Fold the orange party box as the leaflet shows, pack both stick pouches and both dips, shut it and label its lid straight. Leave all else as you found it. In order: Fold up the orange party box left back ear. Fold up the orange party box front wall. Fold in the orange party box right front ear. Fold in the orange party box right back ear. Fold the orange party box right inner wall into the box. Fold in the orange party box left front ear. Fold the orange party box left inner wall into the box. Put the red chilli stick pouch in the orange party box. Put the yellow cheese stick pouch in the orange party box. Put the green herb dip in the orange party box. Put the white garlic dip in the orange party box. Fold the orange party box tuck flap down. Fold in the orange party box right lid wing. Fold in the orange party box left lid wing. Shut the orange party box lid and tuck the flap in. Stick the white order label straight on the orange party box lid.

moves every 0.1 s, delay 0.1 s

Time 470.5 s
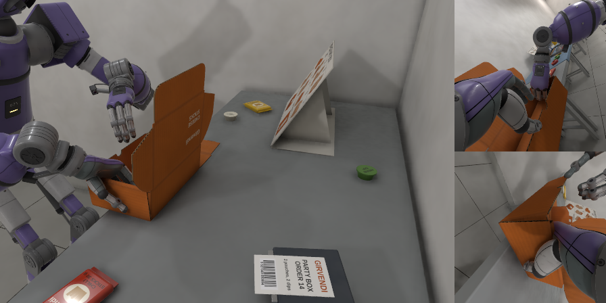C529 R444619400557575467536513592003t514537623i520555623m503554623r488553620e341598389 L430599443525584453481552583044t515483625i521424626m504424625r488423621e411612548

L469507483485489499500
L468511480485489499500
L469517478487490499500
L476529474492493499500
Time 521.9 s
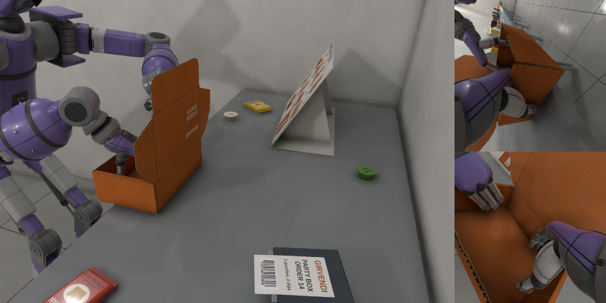C529 R449608417498600499599502514069t515505624i521587625m505591626r487590621e360588407 L468618463561578486528495596003t518452623i521434624m504433624r487433621e436564564

R495462503r501498500 L521501489
R497476501m500499500 L525501486499501499500i500519494r501504499
R499493500r500499500 L526502486t502465477
L526501486499501499500
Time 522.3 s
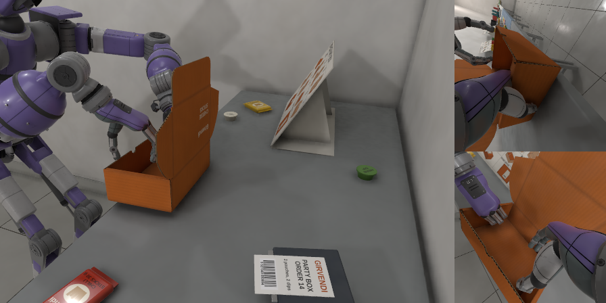C529 R447595418498600499599502514067t515506624i521587625m504588625r488588621e362583406 L476618458561578485529496596003t519451623i521433624m504434624r488434621e437563557

L526501487
L526501487499501499500e501498477
L523501487
L514501492
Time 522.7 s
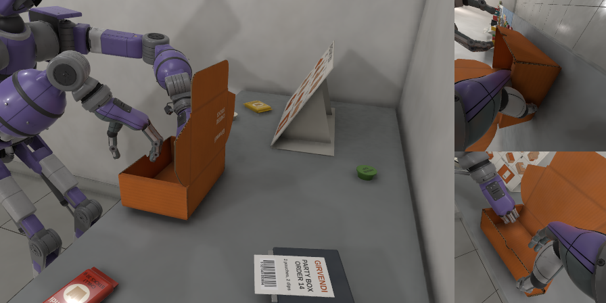C529 R447595418498600499599502514067t515506624i521587625m504588625r488588621e362583406 L487618453561578484530496595003t519451623i522433624m504434624r488434621e437563547

hold
R500500501
hold
L501501500500501499500
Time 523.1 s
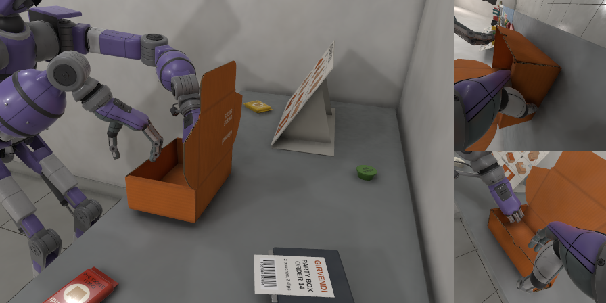C529 R447595418498600500599502514067t515506624i521587625m504588625r488588621e362583406 L489618451561578484530496595003t519451623i522433624m504434624r488434621e437563546

L501501499503501498500
L501501498505502497500
L500500498505502497500
L500501499505502497500
